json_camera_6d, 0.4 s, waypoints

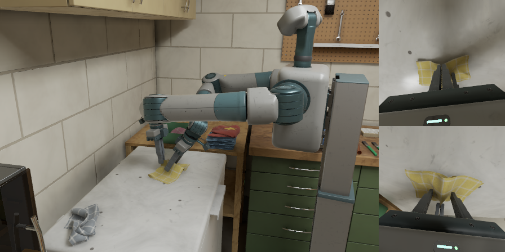R -88 189 1486, -49 74 46, -41 27 -87, 58. L -133 166 1499, 12 96 24, 41 -27 87, 4. Base. Camera 665, 1 -95 -30
{"right": {"position": [-0.088, 0.189, 1.486], "rotation": [0.771, 0.614, -0.167, -0.407, 0.274, -0.871], "gripper": 0.058}, "left": {"position": [-0.133, 0.166, 1.499], "rotation": [-0.906, 0.005, 0.423, 0.405, -0.271, 0.873], "gripper": 0.004}, "base": [0.000, 0.000, 0.000]}

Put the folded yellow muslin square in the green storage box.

{"right": {"position": [-0.089, 0.192, 1.488], "rotation": [0.771, 0.615, -0.167, -0.407, 0.273, -0.872], "gripper": 0.048}, "left": {"position": [-0.133, 0.165, 1.499], "rotation": [-0.906, 0.006, 0.423, 0.405, -0.271, 0.873], "gripper": 0.005}, "base": [0.000, 0.000, 0.000]}
